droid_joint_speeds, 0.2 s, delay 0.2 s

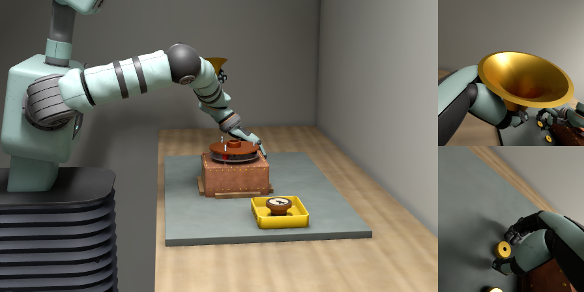R joints 118 24 -108 85 -130 81 -91, 578 14 878, 0 0 -100, 94 -34 0, 35, tips 13 16 105, 20 63 105, 5 63 105. L joints 17 75 14 106 141 -56 50, 499 304 1078, 0 -95 -31, -100 0 0, 28, tips 13 -19 104, 20 -58 105, 5 -59 105. Torso joints 185. Base. Camera 349 -1661 1363, 8 97 -25, 100 -9 -1

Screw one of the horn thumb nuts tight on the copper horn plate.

[0.01, -0.04, -0.02, -0.04, 0.02, 0.02, -0.04, 0.69, 0.000, 0.010, 0.000, 0.000, -0.010, 0.000, 0.000, -0.010, 0.000, 0.00, 0.00, 0.00, 0.00, 0.00, 0.00, 0.00, 0.84, 0.000, 0.000, 0.000, 0.000, 0.000, 0.000, 0.000, 0.000, 0.000, 0.000, 0.000, 0.000, 0.00]
